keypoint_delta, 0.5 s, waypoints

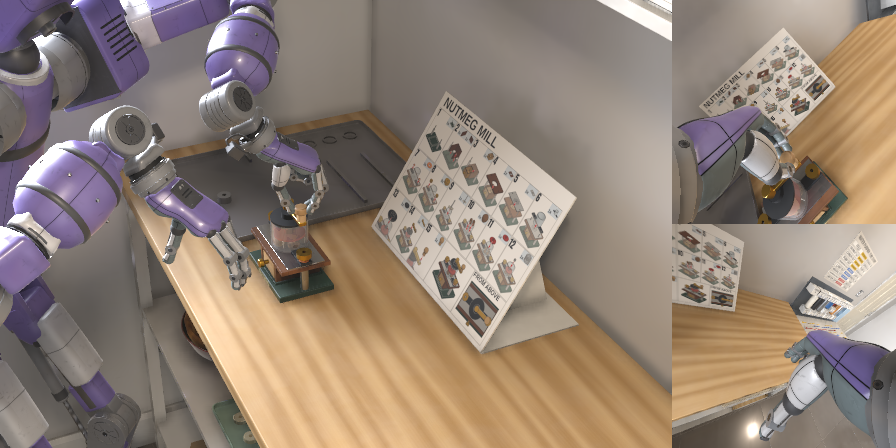R -187 856 1241, 0 100 0, 94 0 -35, 96, tips 15 -12 123, 21 106 124, 4 106 125, -13 107 122. L -64 942 1540, 3 100 3, -99 4 -16, 14, tips 15 -32 124, 23 -62 125, 6 -61 125, -11 -43 56. Base. Camera 1120, 0 54 84, 100 0 0

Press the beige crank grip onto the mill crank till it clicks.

R500500500 L501507500514499502487500497t503483494i499509496m500508496r500500500
